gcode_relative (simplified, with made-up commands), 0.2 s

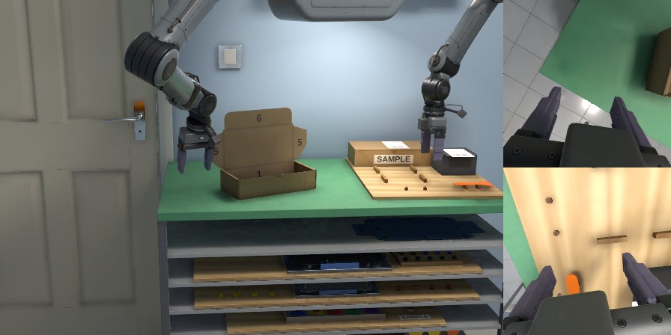R 170 -489 969, 0 0 -100, 95 -31 0, 94. L 278 278 980, 31 0 -95, 2 -100 0, 70. Base. Camera -1400 851 1442, 88 -40 -25, -41 -91 0

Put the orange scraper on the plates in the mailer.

T1 G91 G1 X-36.3 Y-31.3 Z-6.7 A0.0 B0.0 C-3.2 S94.0
